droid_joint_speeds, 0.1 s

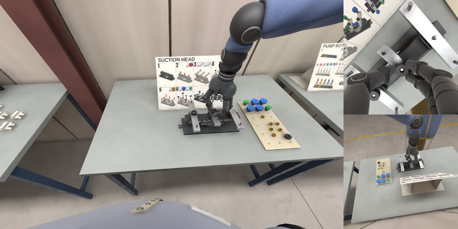R joints 126 33 -119 130 -66 17 -51, 581 -130 128, 1 -1 -100, -58 -81 0, 19, tips 0 -21 177, 15 20 178, -15 20 178. Torso joints 614. Base. Camera 133 7 577, 65 11 -76, 16 -99 0

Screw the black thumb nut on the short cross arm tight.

[-0.07, 0.03, 0.09, 0.00, -0.09, -0.04, 1.75, 0.97, 0.000, 0.000, 0.000, 0.000, 0.000, 0.000, 0.000, 0.000, 0.000, 0.001, 0.000, 0.000, 0.00]
